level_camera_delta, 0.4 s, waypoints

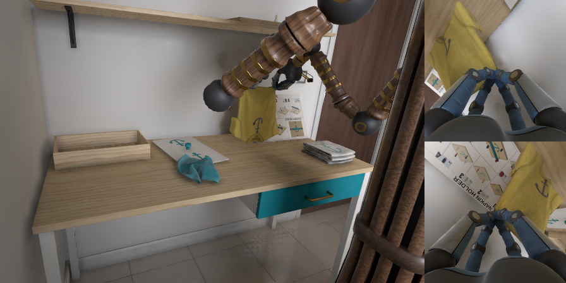R 363 150 1463, -30 71 64, -91 -1 -42, 0, tips 0 -9 179, 11 -1 179, -1 11 179, -9 1 179. L 182 147 1379, -29 70 65, -91 0 -41, 1, tips 0 10 180, 9 0 177, 2 -10 178, -12 -2 180. Base. Camera 498, 2 32 95, 100 -7 0

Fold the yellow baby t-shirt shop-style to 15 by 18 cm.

R503508496500500499499t500527481i461501469m501462471r539499468 L501509496499500500499t500471480i465500472m498536471r542502467 B500500500
